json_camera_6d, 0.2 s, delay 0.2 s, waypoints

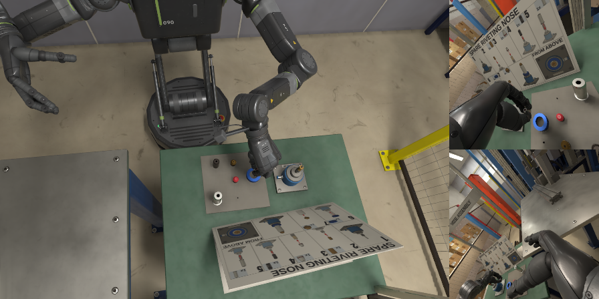R -354 -146 590, 93 29 22, -23 94 -24, 96, tips 15 -12 123, 21 106 124, 4 106 125, -13 107 122, -28 104 102. L 96 59 828, -6 38 92, -53 -80 29, 2, tips 15 -36 124, 25 -52 126, 6 -54 125, -10 -41 57, -22 -41 52. Base. Camera 911, 7 -35 -93
{"right": {"position": [-0.354, -0.146, 0.590], "rotation": [0.277, -0.168, -0.946, -0.235, 0.943, -0.236], "gripper": 0.096, "thumb": [0.015, -0.012, 0.123], "index": [0.021, 0.106, 0.124], "middle": [0.004, 0.106, 0.125], "ring": [-0.013, 0.107, 0.122], "little": [-0.028, 0.104, 0.102]}, "left": {"position": [0.096, 0.059, 0.828], "rotation": [-0.847, 0.469, -0.248, -0.527, -0.798, 0.292], "gripper": 0.002, "thumb": [0.015, -0.036, 0.124], "index": [0.025, -0.052, 0.126], "middle": [0.006, -0.054, 0.125], "ring": [-0.010, -0.041, 0.057], "little": [-0.022, -0.041, 0.052]}, "base": [0.000, 0.000, 0.000]}

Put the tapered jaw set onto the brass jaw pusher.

{"right": {"position": [-0.354, -0.146, 0.590], "rotation": [0.277, -0.169, -0.946, -0.235, 0.943, -0.237], "gripper": 0.096, "thumb": [0.015, -0.012, 0.123], "index": [0.021, 0.106, 0.124], "middle": [0.004, 0.106, 0.125], "ring": [-0.013, 0.107, 0.122], "little": [-0.028, 0.104, 0.102]}, "left": {"position": [0.194, 0.044, 0.801], "rotation": [-0.851, 0.466, -0.242, -0.523, -0.796, 0.306], "gripper": 0.000, "thumb": [0.016, -0.045, 0.121], "index": [0.023, -0.047, 0.124], "middle": [0.006, -0.051, 0.123], "ring": [-0.010, -0.042, 0.056], "little": [-0.022, -0.042, 0.051]}, "base": [0.000, 0.000, 0.000]}
